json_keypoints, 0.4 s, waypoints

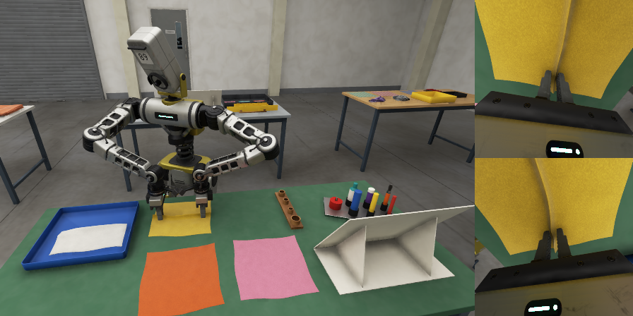R 347 70 13, 0 0 -100, 92 40 0, 13. L 275 239 13, 0 0 -100, -92 -40 -1, 12. Base. Camera 1097 651 738, -85 -27 -44, -30 95 1
{"right": {"points": [346.5, 71.0, 133.1, 331.6, 63.9, 13.1, 361.9, 77.0, 13.1]}, "left": {"points": [274.1, 238.2, 133.2, 259.8, 232.3, 13.1, 289.4, 245.1, 13.3]}, "base": [0.0, 0.0, 0.000]}

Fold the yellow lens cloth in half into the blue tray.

{"right": {"points": [346.9, 70.3, 130.6, 333.6, 64.2, 10.7, 360.3, 75.8, 10.6]}, "left": {"points": [274.3, 238.4, 131.2, 261.2, 233.0, 11.2, 287.8, 244.5, 11.3]}}
